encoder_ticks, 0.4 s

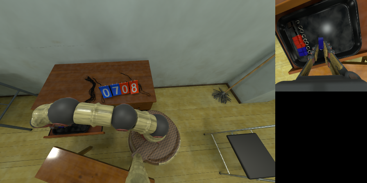R joints -49 50 18 63 -12 48 -73, 555 527 63, 13 -10 -99, -76 -65 -4, 19. Torso joints 117. Base. Camera 30 157 937, 39 -32 -86, -63 -78 1
1496,2617,2249,2770,1908,2598,1212,19,117,0,0,2048

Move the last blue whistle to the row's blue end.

1444,2668,2216,2725,1827,2639,792,15,117,0,0,2048
